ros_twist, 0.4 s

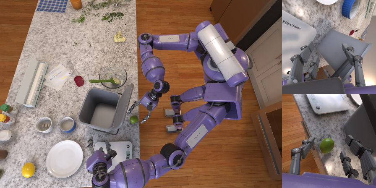R 521 204 993, 52 46 -72, 79 -58 20, 85. L 737 364 1030, 22 -71 -67, 69 -37 62, 80. Camera 574 467 1940, -8 -40 -91, -100 3 7

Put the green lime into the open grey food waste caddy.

right_twist: {linear: {x: 0.030, y: 0.025, z: -0.068}, angular: {x: 0.00, y: 0.00, z: -0.02}}
right_gripper: {position: 0.085}
left_twist: {linear: {x: 0.000, y: 0.000, z: 0.000}, angular: {x: 0.00, y: 0.00, z: 0.00}}
left_gripper: {position: 0.080}
